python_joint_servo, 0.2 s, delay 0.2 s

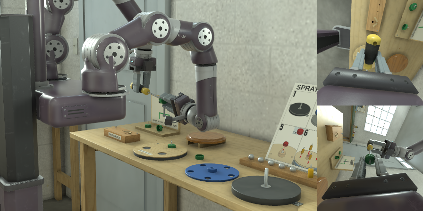R joints 4 65 21 91 -94 -100 68, 415 6 200, -1 99 17, -42 -15 89, 29. L joints -8 10 31 100 -9 41 -74, 412 160 227, -1 11 -99, 100 1 -1, 33. Torso joints 824. Base. Camera -526 -1237 447, 58 80 -17, 81 -59 1
right.servo_j([0.071, 1.128, 0.369, 1.583, -1.640, -1.743, 1.191])
right.gripper.move(0.029)
left.servo_j([-0.147, 0.177, 0.548, 1.739, -0.162, 0.709, -1.290])
left.gripper.move(0.033)
torso.move(0.824)
base.move(0.000, 0.000, 0.000)

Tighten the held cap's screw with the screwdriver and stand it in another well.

right.servo_j([0.065, 1.159, 0.314, 1.617, -1.636, -1.746, 1.831])
right.gripper.move(0.019)
left.servo_j([-0.130, 0.171, 0.547, 1.745, -0.162, 0.706, -1.306])
left.gripper.move(0.000)
